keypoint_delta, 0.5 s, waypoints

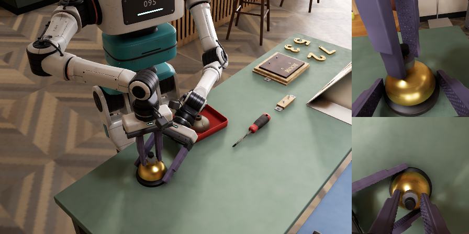R -82 754 744, 1 100 0, -92 1 -39, 37. L -82 809 745, -52 47 -71, -80 1 59, 98. Base. Camera 1677, -1 63 78, 100 1 0

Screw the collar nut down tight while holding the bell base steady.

R501500500461501491536500509 L500500500508499493493500506
